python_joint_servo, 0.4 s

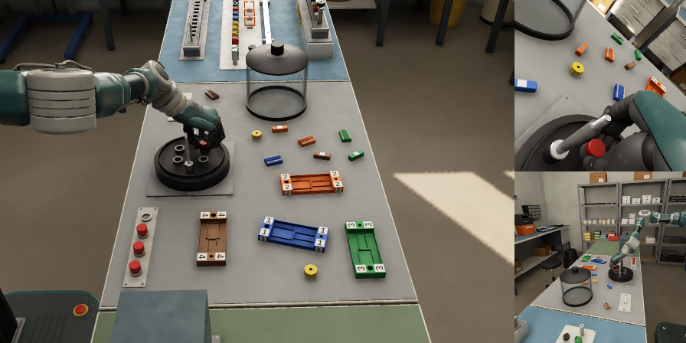R joints 94 13 -116 93 -130 55 -89, 572 97 59, 0 4 -100, 98 18 0, 13, tips 17 31 125, 25 60 125, 5 57 122, -10 43 56, -22 42 51. Torso joints 738. Base. Camera 688 -923 832, 1 76 -65, 100 -1 0
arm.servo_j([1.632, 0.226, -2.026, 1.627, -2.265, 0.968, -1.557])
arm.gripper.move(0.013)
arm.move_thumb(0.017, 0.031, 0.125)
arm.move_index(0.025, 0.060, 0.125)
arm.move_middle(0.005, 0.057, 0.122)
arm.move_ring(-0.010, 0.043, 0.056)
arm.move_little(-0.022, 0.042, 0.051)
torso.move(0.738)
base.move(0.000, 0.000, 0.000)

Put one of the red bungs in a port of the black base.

arm.servo_j([1.629, 0.228, -2.029, 1.630, -2.271, 0.971, -1.550])
arm.gripper.move(0.020)
arm.move_thumb(0.016, 0.026, 0.124)
arm.move_index(0.025, 0.065, 0.124)
arm.move_middle(0.005, 0.063, 0.122)
arm.move_little(-0.021, 0.042, 0.051)
